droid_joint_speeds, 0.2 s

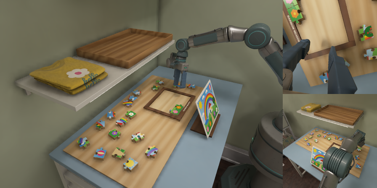R joints -14 40 72 13 68 121, 654 213 86, -4 20 -98, 93 -35 -11, 57. Torso joints 18. Base. Camera 54 1124 694, 60 -59 -54, -71 -71 -1

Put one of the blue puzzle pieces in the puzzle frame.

[0.22, 0.36, -0.52, -0.56, 0.17, 1.02, 0.37, 0.000, 0.000, 0.000, 0.00]
